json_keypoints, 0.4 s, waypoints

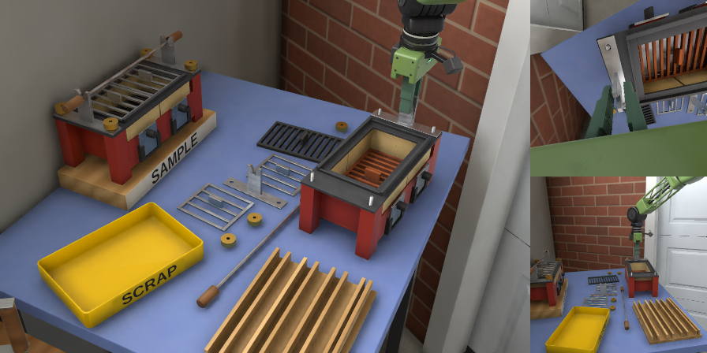R 968 -229 148, 0 0 -100, -57 82 0, 18. Base. Camera 65 416 797, 74 -29 -60, -35 -94 1
{"arm": {"points": [968.6, -228.9, 268.0, 979.1, -244.5, 148.0, 957.3, -213.3, 148.0]}, "base": [0.0, 0.0, 0.000]}

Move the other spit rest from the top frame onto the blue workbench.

{"arm": {"points": [969.0, -228.9, 260.3, 979.6, -244.5, 140.2, 957.8, -213.4, 140.3]}, "base": [-0.1, 0.1, 0.000]}
